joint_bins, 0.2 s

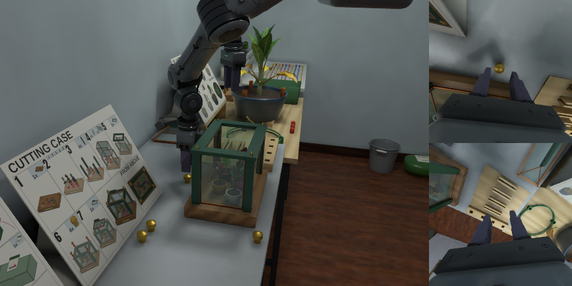R joints 90 52 -124 124 -60 -18 -56, 328 -256 252, 0 0 -100, 54 -84 -1, 40. L joints 60 -4 -117 50 -53 -8 -37, 437 -1 55, 0 0 -100, -9 -100 0, 42. Torso joints 658. Base. Camera 244 1056 571, 10 -92 -38, -99 -12 3

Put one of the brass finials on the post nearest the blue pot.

128 128 128 128 128 128 128 109 124 125 126 118 131 131 124 115 128 128 128 128
